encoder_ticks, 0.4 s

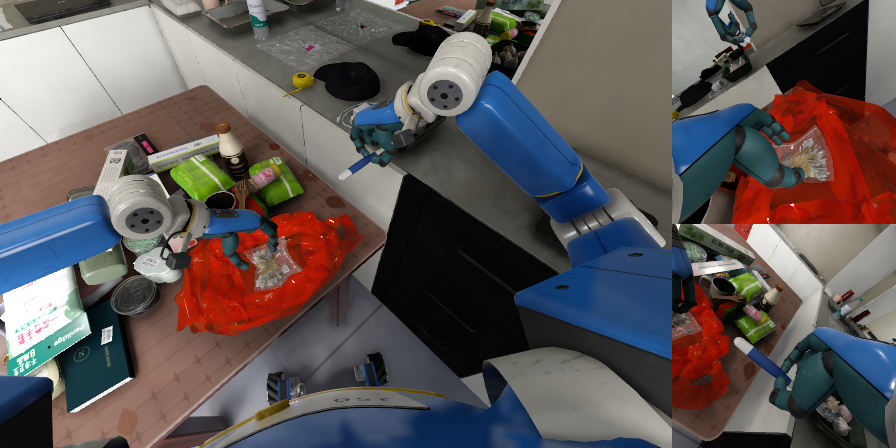R joints 38 50 -20 124 59 -89 23, 519 -148 207, 0 0 -100, 85 53 0, 2, tips 17 32 107, 19 54 108, 6 45 62. L joints 42 69 -55 127 80 -48 8, 412 97 87, -20 -12 -97, -53 85 0, 49, tips 15 -15 124, 21 -77 125, 4 -80 125. Torso joints 545. Base. Head -10 55. Camera 124 -12 574, 56 -10 -82, -17 -98 0
2482,2619,1820,3457,2725,1041,2314,2,17,32,107,19,54,108,6,45,62,2526,2829,1422,3497,2959,1498,2139,49,15,-15,124,21,-77,125,4,-80,125,545,0,0,2048,1935,2673

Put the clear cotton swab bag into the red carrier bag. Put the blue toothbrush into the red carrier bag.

2482,2619,1820,3457,2725,1041,2314,0,17,35,105,21,45,102,6,45,62,2531,2834,1430,3499,2977,1495,2135,48,15,-15,124,21,-79,125,4,-79,125,545,0,0,2048,1934,2673
